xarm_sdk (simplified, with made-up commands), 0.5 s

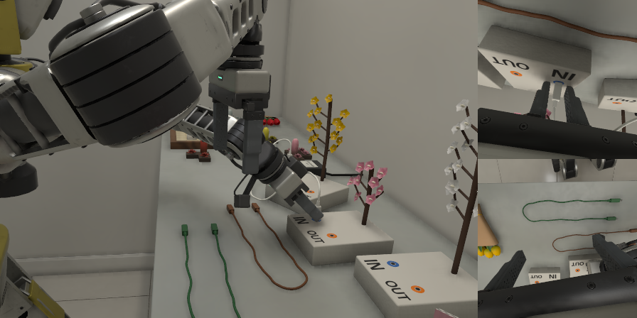R 361 -250 224, 0 0 -100, 0 100 0, 110. L 575 -144 60, 70 -10 -71, 14 99 0, 25. Base. Camera 152 -779 385, 36 89 -29, 93 -37 4
right.set_servo_cartesian([361.3, -250.1, 223.6, 180.0, 0.0, -180.0])
right.set_gripper_position(850)
left.set_servo_cartesian([574.7, -144.3, 60.2, -179.7, 45.0, 172.2])
left.set_gripper_position(192)
base.move(0.0, 0.0, 0.0)

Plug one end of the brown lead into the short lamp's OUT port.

right.set_servo_cartesian([371.1, -236.9, 231.7, 178.9, -0.1, -183.1])
right.set_gripper_position(185)
left.set_servo_cartesian([539.1, -117.2, 99.0, -179.8, 45.0, 172.4])
base.move(-0.1, 0.0, 0.0)
